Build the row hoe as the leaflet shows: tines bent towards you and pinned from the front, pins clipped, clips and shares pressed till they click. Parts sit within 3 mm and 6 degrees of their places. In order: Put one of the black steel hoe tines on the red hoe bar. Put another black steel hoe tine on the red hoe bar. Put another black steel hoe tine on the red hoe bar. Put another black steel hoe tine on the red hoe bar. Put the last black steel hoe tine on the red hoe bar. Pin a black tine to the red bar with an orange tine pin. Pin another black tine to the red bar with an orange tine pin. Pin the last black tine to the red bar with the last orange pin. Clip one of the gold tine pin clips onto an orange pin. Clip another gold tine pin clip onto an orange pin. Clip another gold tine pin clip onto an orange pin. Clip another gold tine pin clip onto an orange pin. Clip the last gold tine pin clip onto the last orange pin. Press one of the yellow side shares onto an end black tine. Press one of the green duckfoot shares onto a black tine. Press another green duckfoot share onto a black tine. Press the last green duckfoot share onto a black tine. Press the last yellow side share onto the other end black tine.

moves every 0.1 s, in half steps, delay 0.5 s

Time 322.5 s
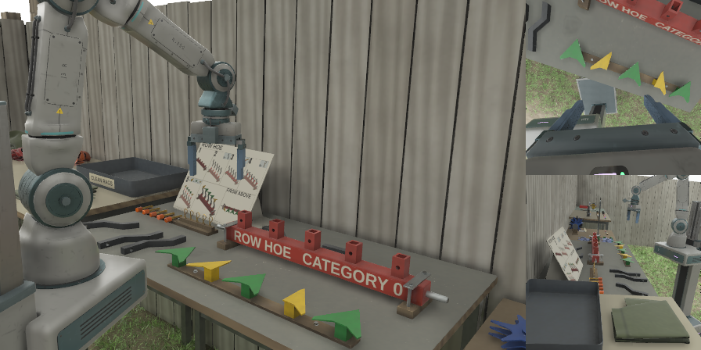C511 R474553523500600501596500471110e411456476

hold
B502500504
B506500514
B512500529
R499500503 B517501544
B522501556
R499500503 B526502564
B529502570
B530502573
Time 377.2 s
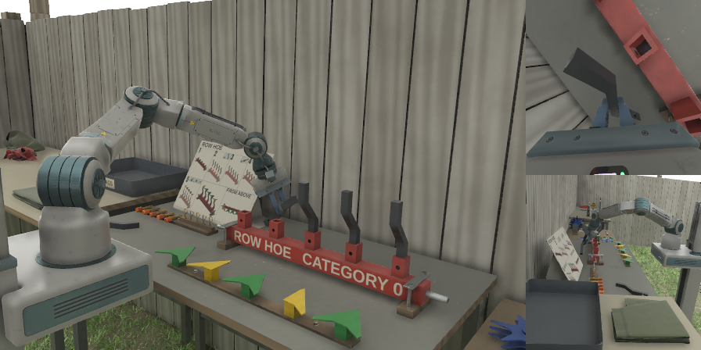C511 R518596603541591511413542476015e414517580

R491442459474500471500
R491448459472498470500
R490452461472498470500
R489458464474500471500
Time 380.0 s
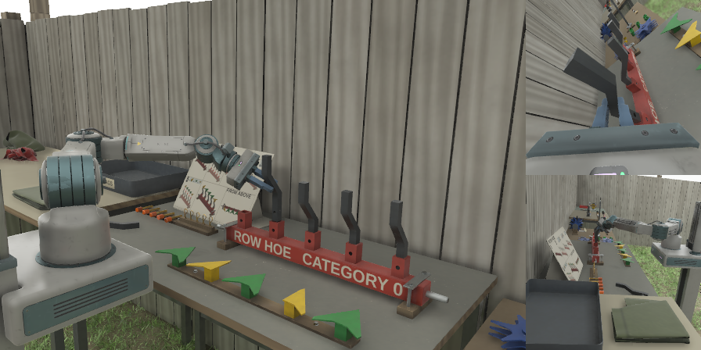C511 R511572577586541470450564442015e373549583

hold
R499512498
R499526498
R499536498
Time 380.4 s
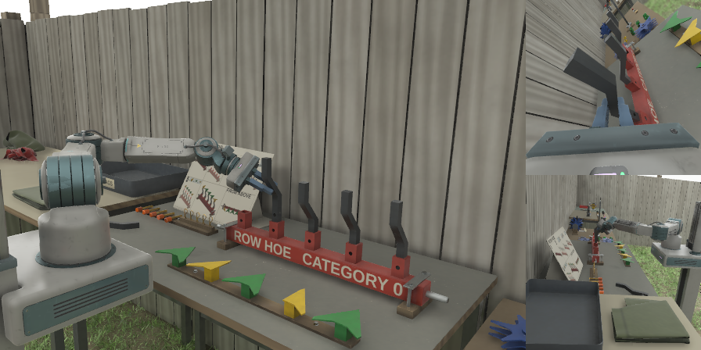C511 R510574577586541471450564442015e373550583

R497536499
R498534501e499534498
R500528500
R500514500
R497502499
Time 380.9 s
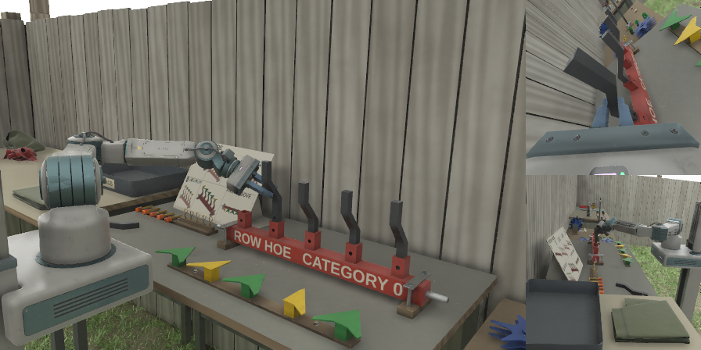C511 R511577577586541470450564442015e373552583

hold
hold
R500498500500500500500
hold
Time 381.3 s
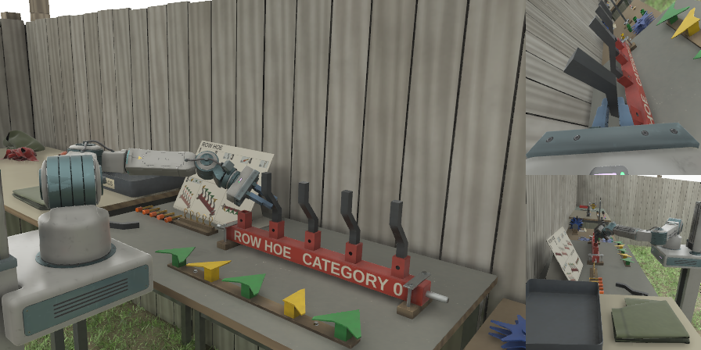C511 R511585577586541470450564442015e373558583

hold
hold
hold
hold
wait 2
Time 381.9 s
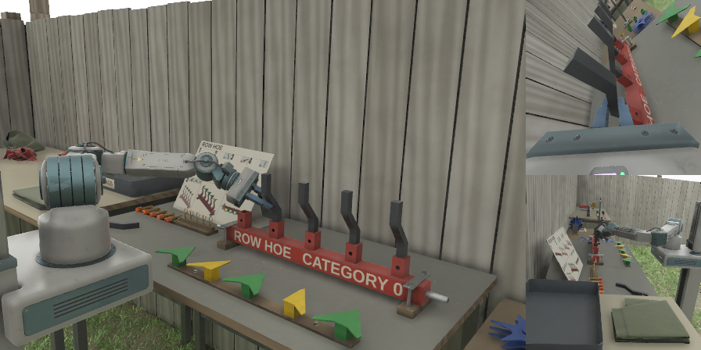C511 R511585577587541471450564442015e373558583

R500500500500500500520
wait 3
R496498500
R481494505
R462488514500500504500
R443490523502494512500
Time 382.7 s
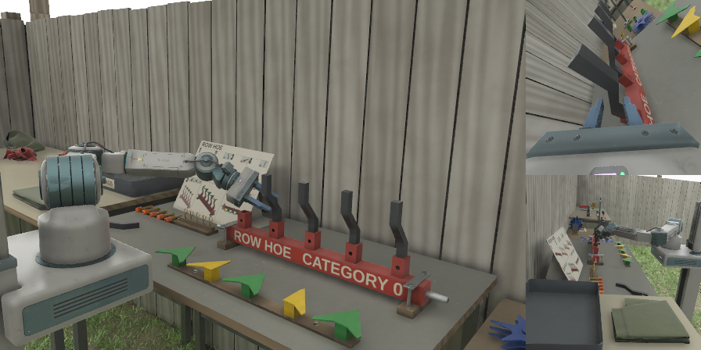C511 R510585577587540471450564442035e373558583

R428496531503490520500
R423504535503486526500
R424510537505484530500
R424514537505484532500e464412473
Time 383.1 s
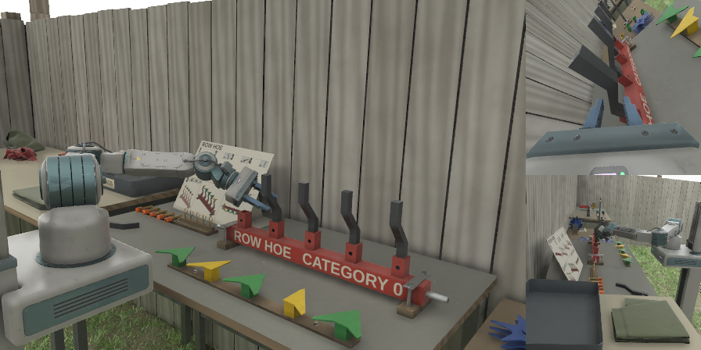C511 R509585578587541471450564442035e371558582

R420514538505484532500e474420471
R419518541506484534500e478422470
R417516541505484532503e484426469
R414516545505484532500e489432470
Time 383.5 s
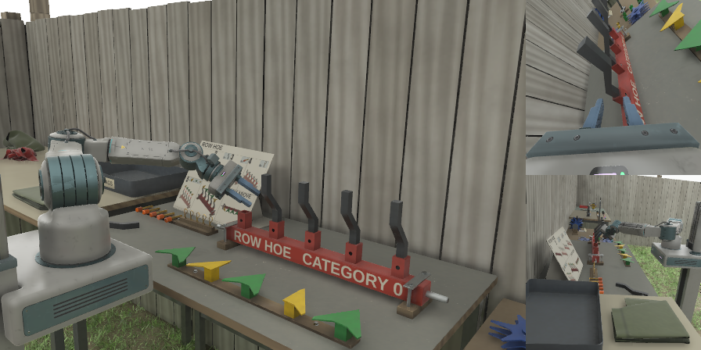C511 R494584584582552477446558439035e361545579

R410518546505484532500
R410520546505484532500
R408520547506484534504
R405520548506482534500
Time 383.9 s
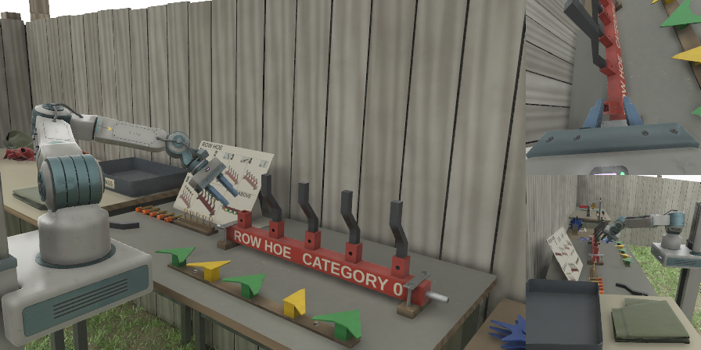C511 R477587592569572490441547434035e354527572

R404520551505482532500e506462481
R402522551505484532500e506474487
R402522551505484532505e514474491
R402520551505484532500e517474494
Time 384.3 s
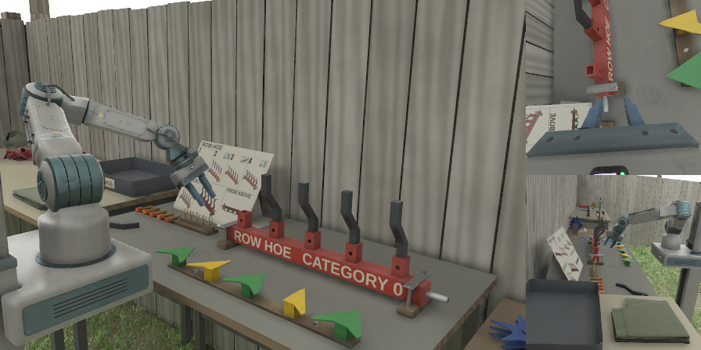C511 R457591602551586500440536428038e352514566

R401520549505484532500e521480499
R403518549506482534500e523484504
R404518546506482534500e522492509
R404516546505484532500
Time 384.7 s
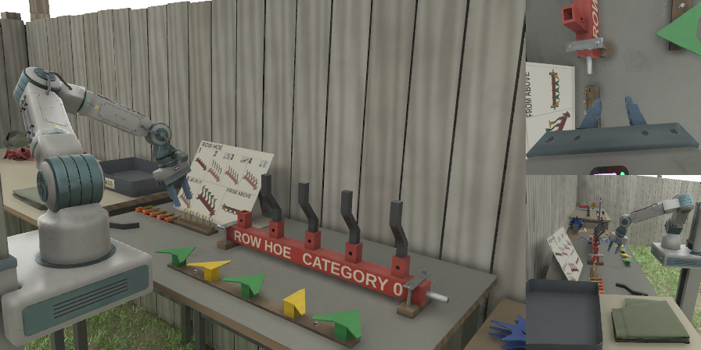C511 R436595613528596509442524422042e353505561

R404516546505484532503
R406514545506484534500
R408514545506484534500e523514521
R407512543505482532500e517524523
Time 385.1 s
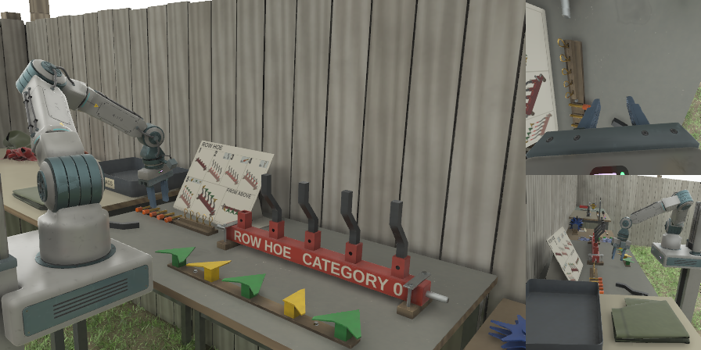C511 R414599624503599515448514416047e357501561

R408516540505484532500e518528525
R420526536505486530500
R436536530505488524500
R462540518503492514500
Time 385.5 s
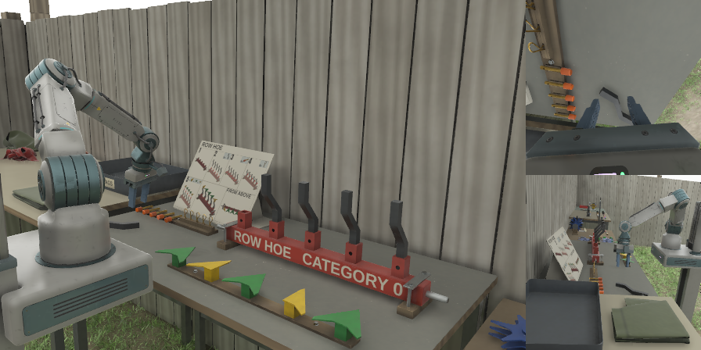C511 R393603634477596517457506410050e362501564

R485536506
R497524499501500502500
R500510500
R502504499
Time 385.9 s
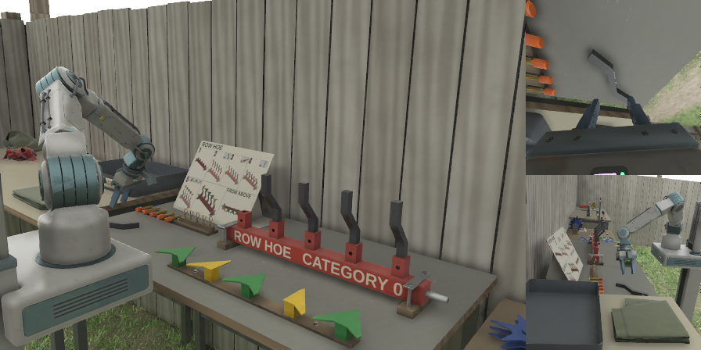C511 R374606642453587516468501405050e366507569

hold
R502502499
hold
hold
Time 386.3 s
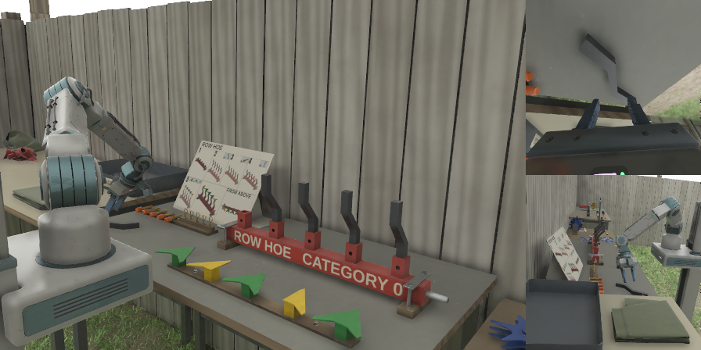C511 R368613645447584516471500404050e367512573

R500502500
R496512500
R493524498e491518505
R493536498
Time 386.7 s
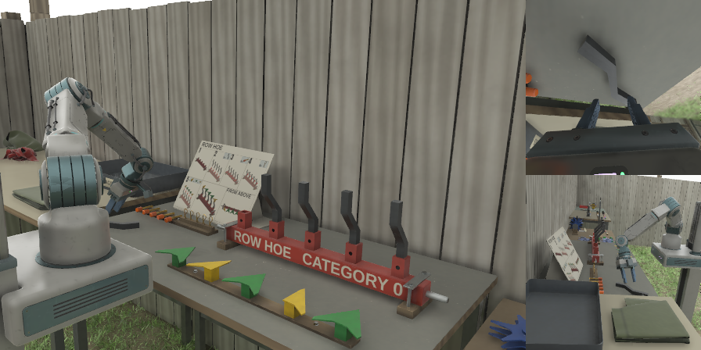C511 R368614645447584516471500404050e368513573

R496542500
R498538501
R498526501
R499514498
hold
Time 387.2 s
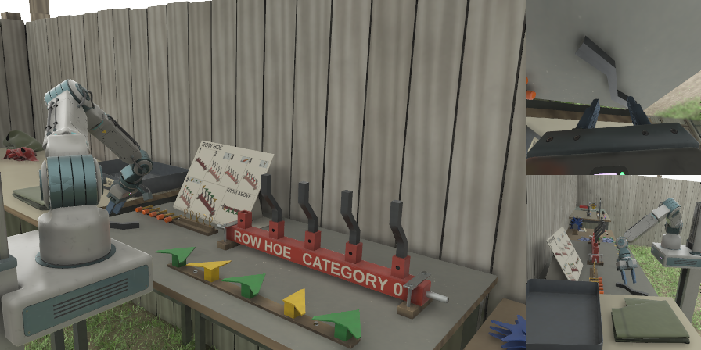C511 R368617645447584516471500404050e367515574

hold
hold
R502500499500500500460
R502500499500500500460
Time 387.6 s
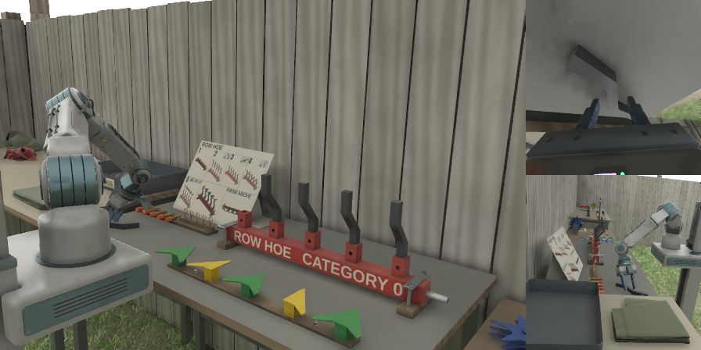C511 R367625645447584516471500404050e367520576

R500500500500500500461
hold
hold
hold
R500488500
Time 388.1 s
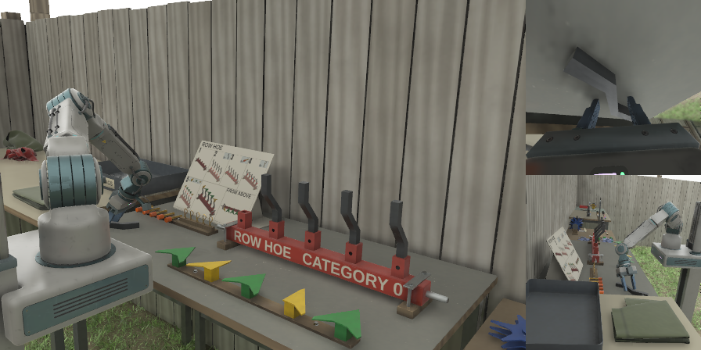C511 R367625645447584516471500404039e367520576

R502468499
R518446496500504494500e489464481
R544436486498510482500e479454472
R563442479495514474500e476454469
R574458475495516470500
R579470471495516468500
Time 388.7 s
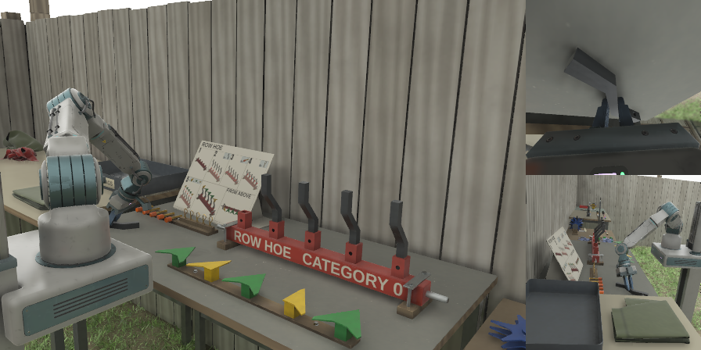C511 R367625645448584516471500404015e367519576

R581472470495518468500
R583468470495518468500e470490477
R584466469494518466500
R587464466494518466500
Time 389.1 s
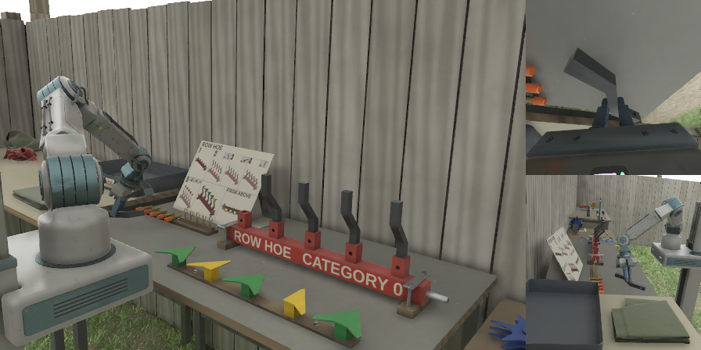C511 R375614642459590517465502406015e363511570

R590458467496518465500
R593454463496518465500e472510489
R593454463494516466500e472518493
R595450463494516466500e477520496
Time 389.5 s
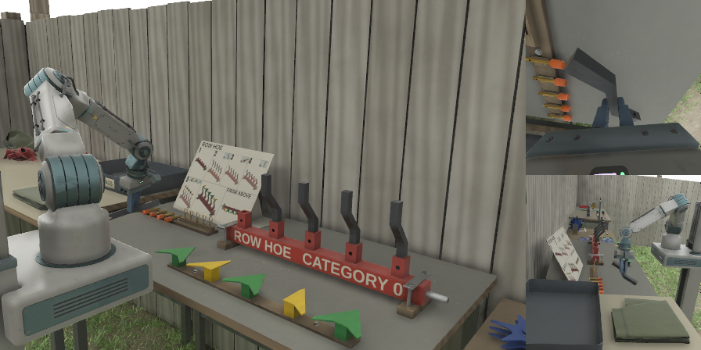C511 R392608636484597517454508411015e358506565

R598446460494518466500
R597444458494518466500
R597444458494518466500
R596446460496518465500
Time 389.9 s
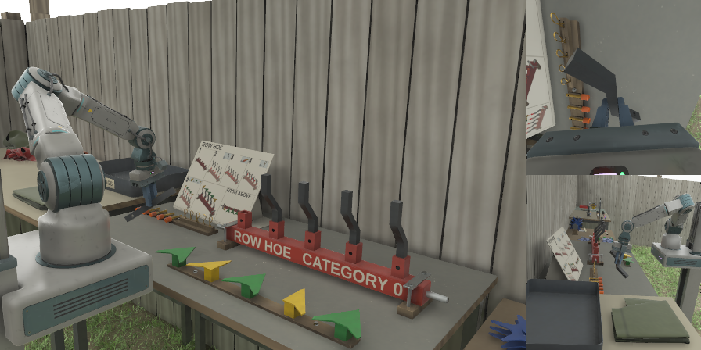C511 R411601629511598514446517418015e351507561

R594446461496518465500e494546519
R592448462494518466500
R591450462493518464500
R587454466493518464500
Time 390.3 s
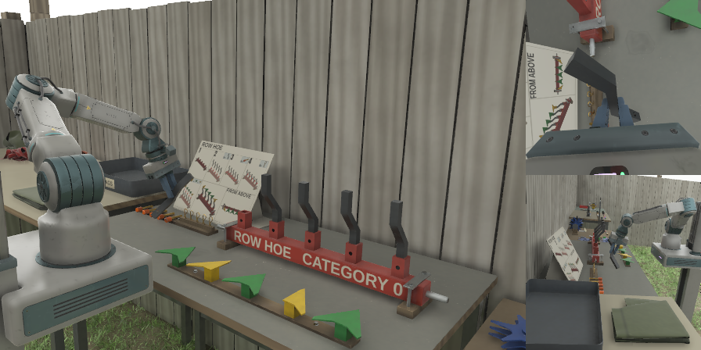C511 R432590621536593506441528424015e348511561

R583456465494518466500
R580458468494516466500
R577458467494516466500
R574464469494516466500
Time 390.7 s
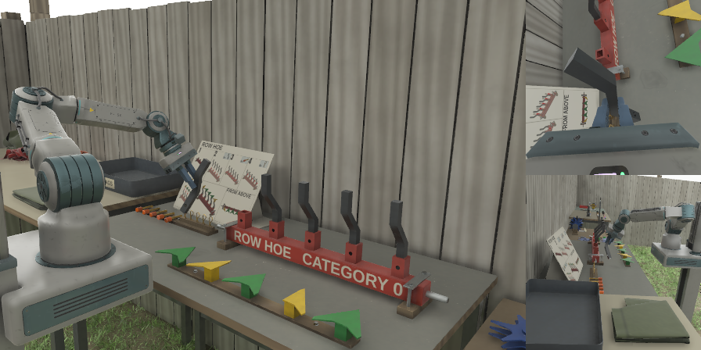C511 R452580612558581496439540431015e347519565

R570474470495516468500e534584530
R554490478497514474500e529576526
R530510489499508485500e519550512
R511518494498502494500e506528504
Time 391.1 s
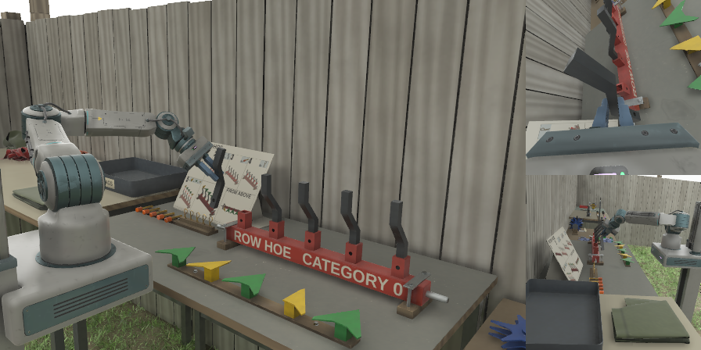C511 R470571605575564484442552437015e350532571

R503512497
R499504498499500498500
R497500499
hold
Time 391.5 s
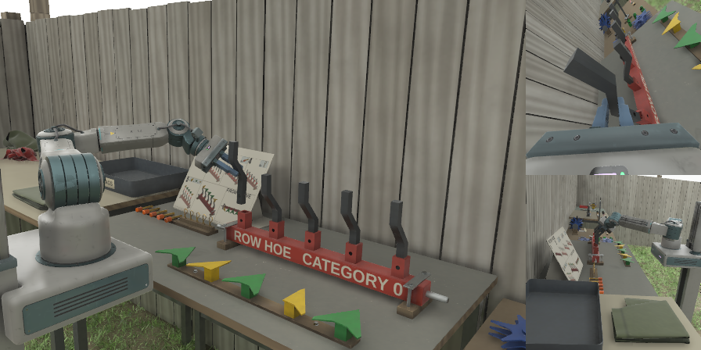C511 R485566599585545472448563442015e356547577

hold
hold
hold
R499498498
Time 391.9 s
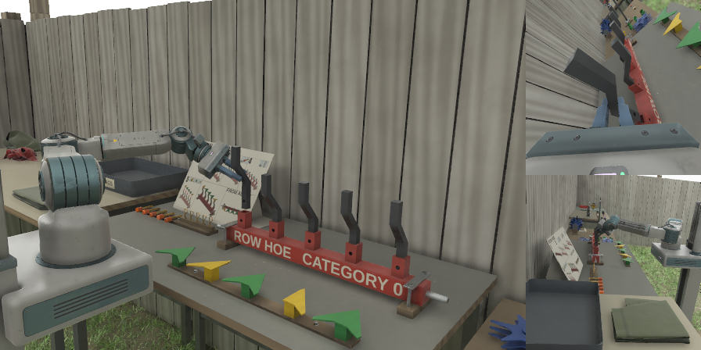C511 R487570598586543471449564442015e357551577

R499502498
R499504498
R499506496500498500500
R499506496
R499506498
R500506500
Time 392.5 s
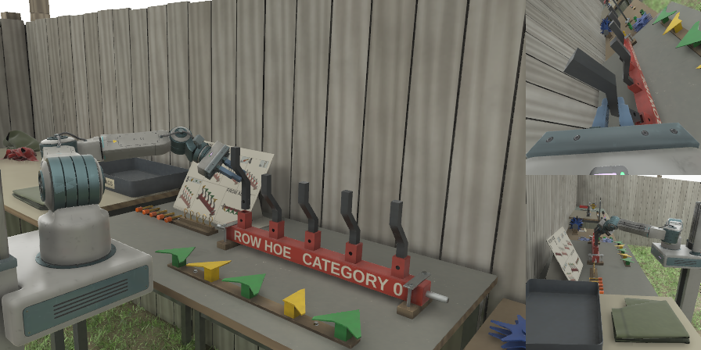C511 R487570598586543471449564442015e357552577

R500506500
R499506498
R499514498
R500504500
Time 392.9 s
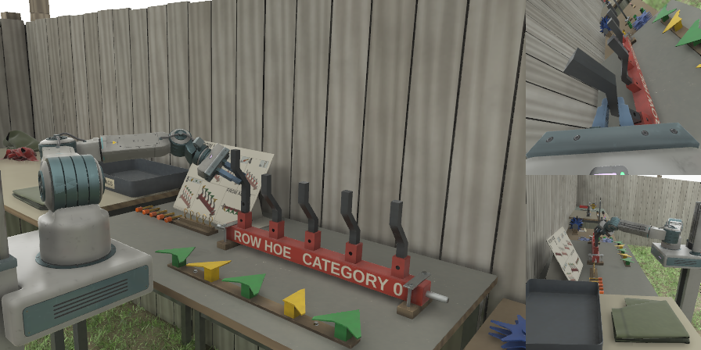C511 R487572598586543472449564442015e357552577

R499496498
hold
hold
hold
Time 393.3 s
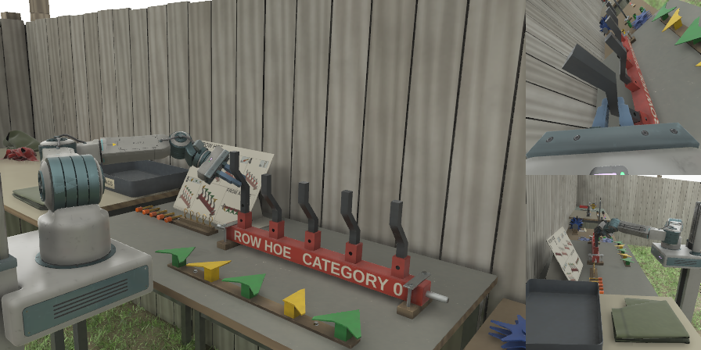C511 R487574598586543472449564442015e357553577

hold
R499496498
R499502498
R499516498500500500500
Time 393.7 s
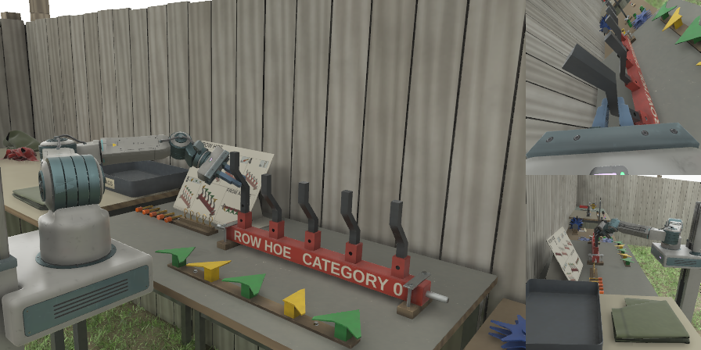C511 R487574598586543472449564442015e357553577

R499534498
R500544496
R499538496
R499534496
R499532496
R499516496
hold
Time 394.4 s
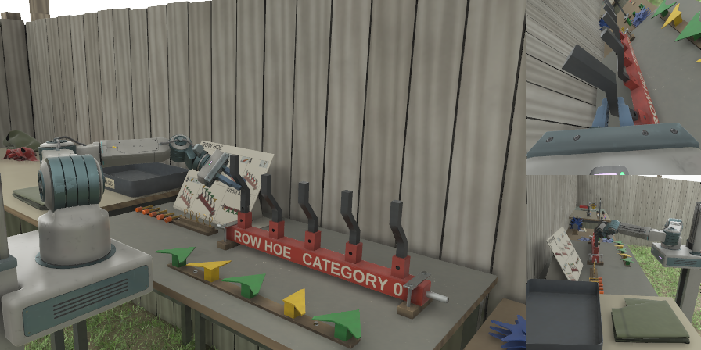C511 R487578598586543473450565443015e356555577

hold
R500498500500500500500
hold
hold
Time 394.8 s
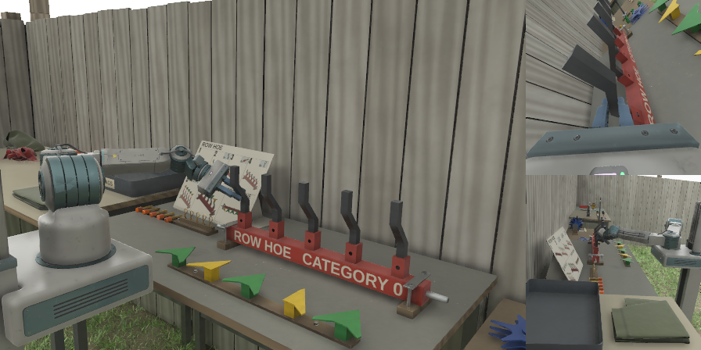C511 R487585598586543473450565442015e356560576

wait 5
R500500500500500500520
hold
hold
hold
R497498499
R482492502499500503500
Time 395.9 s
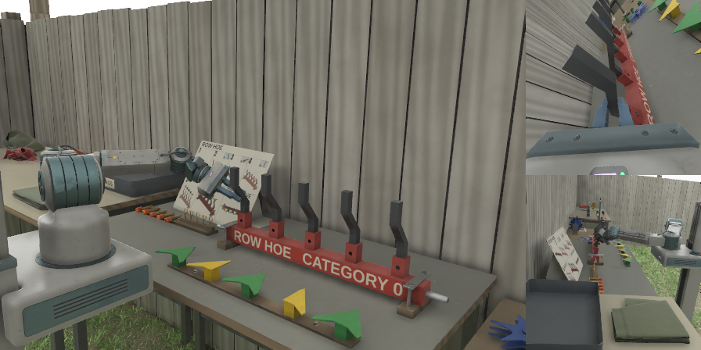C511 R487586598586543473450565442015e356560576

R464486511499498503500
R453488522494490502500
R448496528488480502500
R450506533484472504500
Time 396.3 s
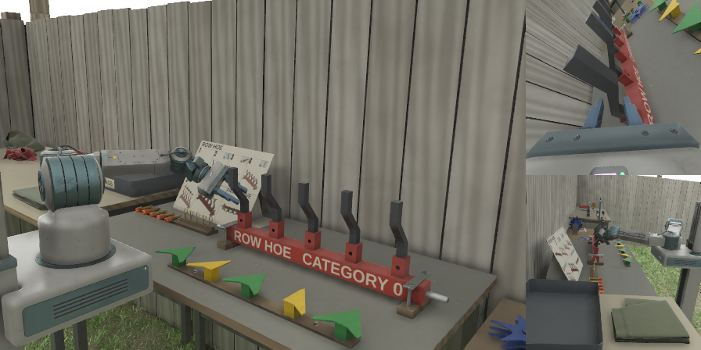C511 R487586598586543473450565442035e356560576

R453514534484468504500
R456524536484466504500
R456530536484466504500
R453536539482466504500
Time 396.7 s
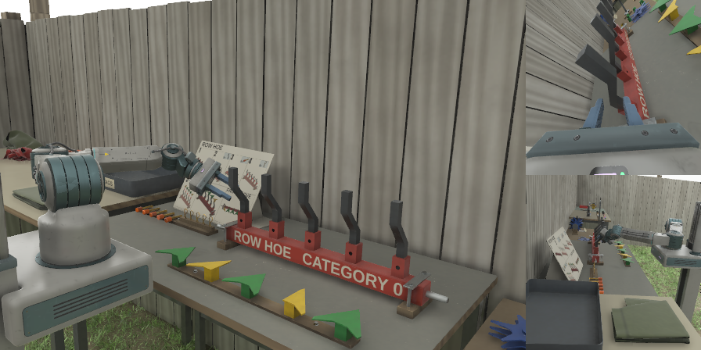C511 R480583601587543475451563440035e352558574

R451540540482466504500
R449546540484466504500
R449550540484468504500
R447550541482468504500
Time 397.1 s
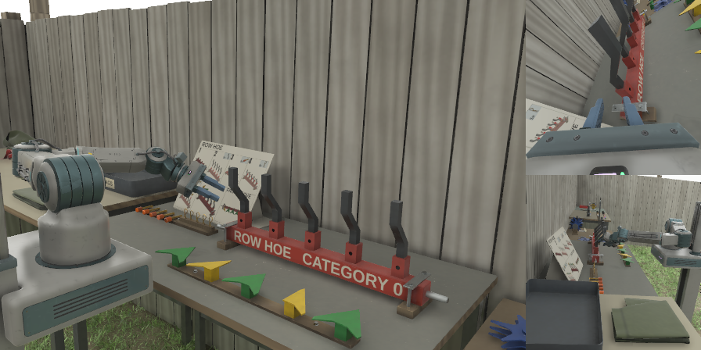C511 R468587609590543493468552421035e342555568

R447546541482466504500
R448544538484466504500
R448542538484466504500
R448538538482466504500
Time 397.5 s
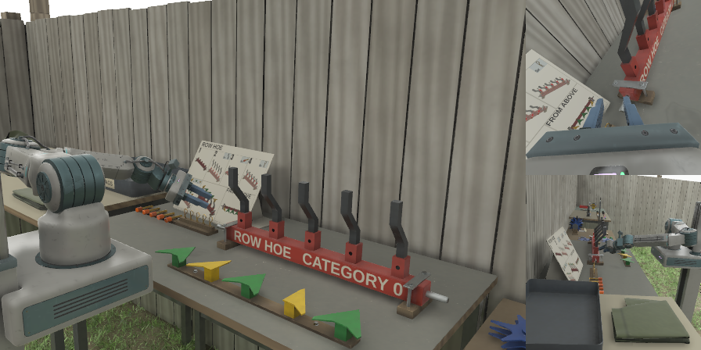C511 R457597618588546510489541409035e336551563

R449536536483468506500
R454530532485470506500
R463522527489476504500
R478512517494486502500
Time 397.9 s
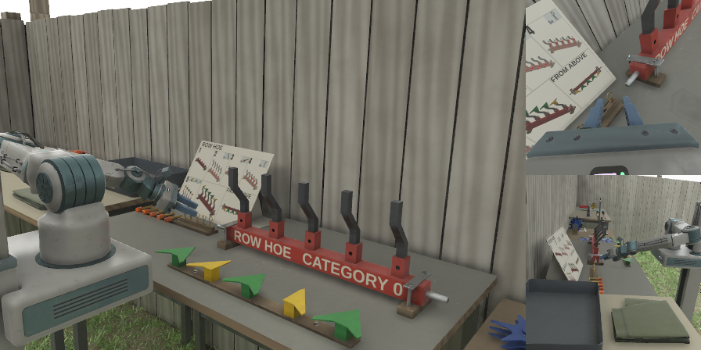C511 R445607626583550525512529405035e333548560

hold
R500500500
hold
hold
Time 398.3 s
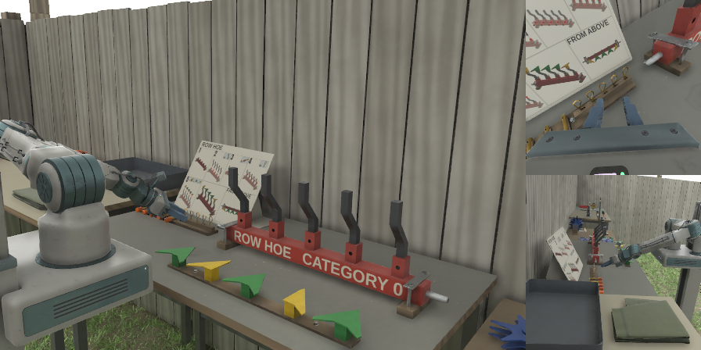C511 R435614634574556538533518407035e334540560

hold
R502500499
R504502499
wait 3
R500496500
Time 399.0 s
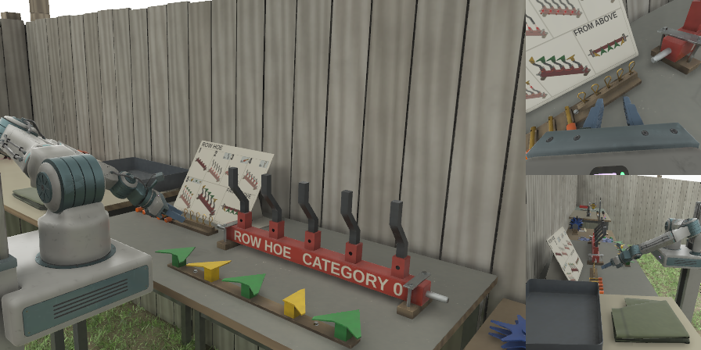C511 R433615635572557539537517409035e335538560

R500484500e497488499
R500466500e497470499
R500454500e500456500
R500448500e499448498
R500448500e499448498
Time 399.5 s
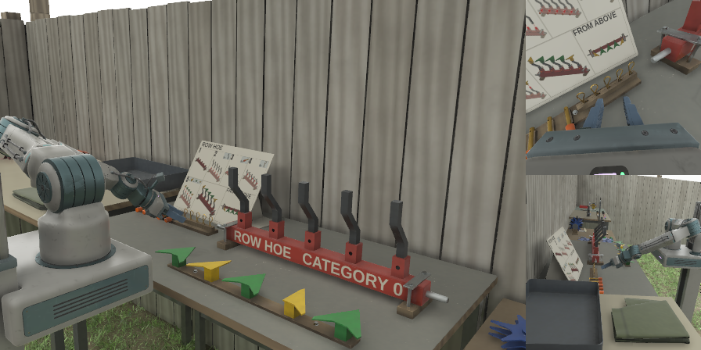C511 R433615635572557539536517408035e335538561

R500452500e499452498
R502458499e500460500
R502460499e500462500
R499468498e501468502
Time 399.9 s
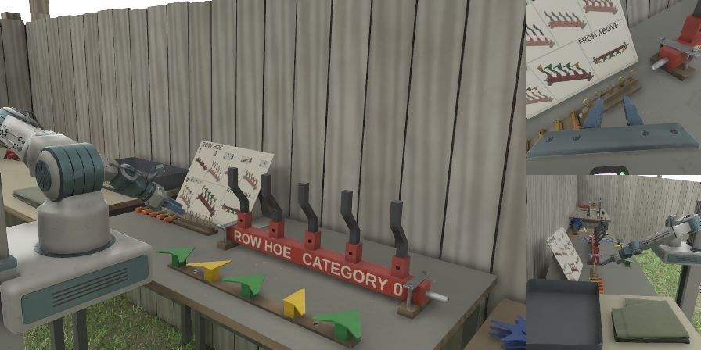C511 R433607635572557539537517409035e335532560

R500482500e499480503
Re498494501
hold
hold
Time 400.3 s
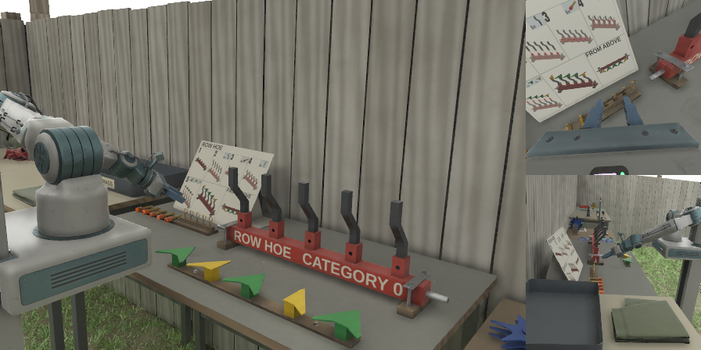C511 R433597635572557539536517408035e335521560

hold
R498500501498498501500
R489508506496492500500
R478518515492486501500
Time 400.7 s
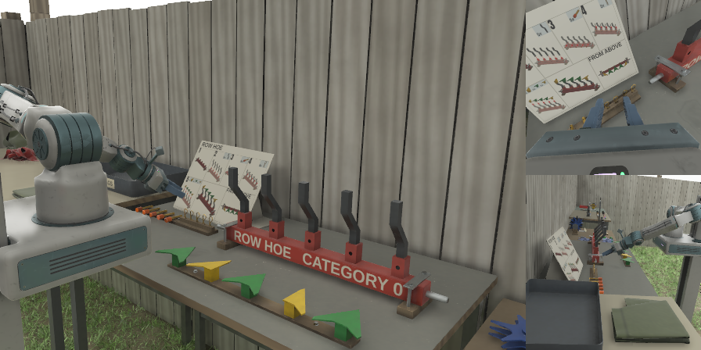C511 R433594635572557539536517409035e335516561

R466528523488478502500
R461532527486474503500
R459536528486472503500
R457538529486470503500
